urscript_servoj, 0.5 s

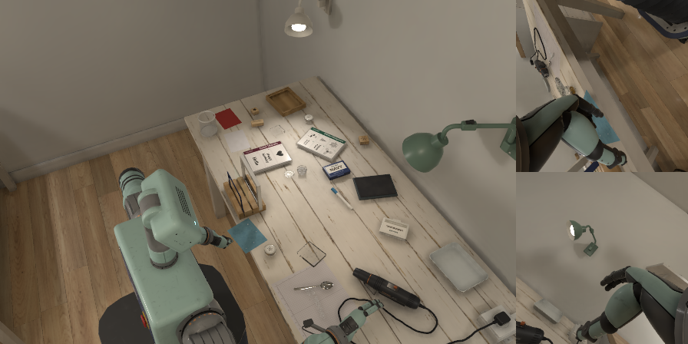R joints -4 58 -6 137 0 -47 86, 459 -296 272, 76 13 -64, 65 -6 76, 73, tips 13 -3 104, 18 82 105, 3 82 106. L joints 1 67 -59 138 3 -83 34, 270 298 31, 42 64 -64, -58 73 35, 44, tips 13 0 104, 13 -77 107, 5 -37 62. Torso joints 271. Base. Camera -5 -670 1462, 28 61 -74, 88 -48 -6
servoj([-0.0638, 1.0119, -0.1033, 2.3950, -0.0047, -0.8205, 1.4992]) # right
rq_move(25) # right
set_thumb([0.013, -0.003, 0.104]) # right
set_index([0.018, 0.082, 0.105]) # right
set_middle([0.003, 0.082, 0.106]) # right
servoj([0.0215, 1.1748, -1.0240, 2.4123, 0.0571, -1.4433, 0.5870]) # left
rq_move(115) # left
set_thumb([0.013, 0.000, 0.104]) # left
set_index([0.013, -0.077, 0.107]) # left
set_middle([0.005, -0.037, 0.062]) # left
set_torso([0.271])
set_base([0.000, 0.000, 0.0000])

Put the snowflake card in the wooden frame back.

rq_move(24) # right
set_thumb([0.012, -0.003, 0.105]) # right
servoj([0.0544, 1.1695, -1.1095, 2.4042, -0.0062, -1.4657, 0.4308]) # left
rq_move(119) # left
set_thumb([0.013, -0.003, 0.105]) # left
set_index([0.013, -0.078, 0.105]) # left
set_base([0.000, 0.000, 0.0002])
